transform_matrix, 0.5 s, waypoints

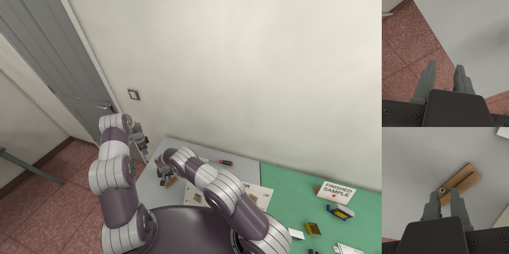R 367 186 60, 0 0 -100, 26 -97 0, 19. L 494 352 171, 0 0 -100, -82 -57 0, 31. Base. Camera 24 8 905, 70 4 -71, 6 -100 0
right matrix: 0.966 0.258 -0.002 0.367 0.258 -0.966 0.002 0.186 -0.001 -0.002 -1.000 0.060; gripper: 0.019
left matrix: 0.567 -0.824 0.001 0.494 -0.824 -0.567 0.000 0.352 0.000 -0.001 -1.000 0.171; gripper: 0.031
base: 0.000 0.000 0.000

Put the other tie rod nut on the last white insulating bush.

right matrix: 0.751 0.660 -0.001 0.364 0.660 -0.751 0.000 0.196 0.000 -0.001 -1.000 0.054
